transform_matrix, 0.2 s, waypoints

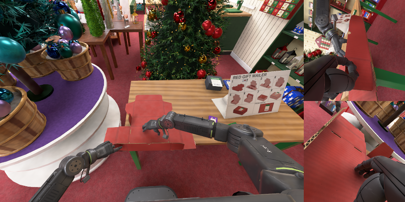R 455 -15 13, 2 2 -100, 31 95 3, 81, tips 14 -10 102, 18 89 104, 3 92 105, -10 90 102, -24 87 86. L 350 202 49, 47 -4 -88, -32 93 -21, 0, tips 27 -65 80, 24 -86 104, 4 -34 54, -9 -32 49, -19 -32 46. Base. Head -3 49. Camera 127 -3 687, 66 -3 -75, -5 -100 0
right matrix: -0.951 0.308 0.018 0.455 0.308 0.951 0.023 -0.015 -0.011 0.027 -1.000 0.013; gripper: 0.081; thumb: 0.014 -0.010 0.102; index: 0.018 0.089 0.104; middle: 0.003 0.092 0.105; ring: -0.010 0.090 0.102; little: -0.024 0.087 0.086
left matrix: -0.823 -0.317 0.472 0.350 -0.377 0.925 -0.036 0.202 -0.425 -0.208 -0.881 0.049; gripper: 0.000; thumb: 0.027 -0.065 0.080; index: 0.024 -0.086 0.104; middle: 0.004 -0.034 0.054; ring: -0.009 -0.032 0.049; little: -0.019 -0.032 0.046
base: 0.000 0.000 0.000
head: -0.048 0.850

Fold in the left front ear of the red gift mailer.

right matrix: -0.953 0.303 0.006 0.452 0.303 0.953 0.012 -0.017 -0.002 0.013 -1.000 0.003; gripper: 0.073; thumb: 0.014 -0.007 0.103; middle: 0.006 0.079 0.108; little: -0.024 0.088 0.086
left matrix: -0.857 -0.382 0.345 0.358 -0.408 0.913 -0.005 0.216 -0.313 -0.145 -0.938 0.050; index: 0.023 -0.087 0.104; middle: 0.005 -0.033 0.053; little: -0.019 -0.031 0.046
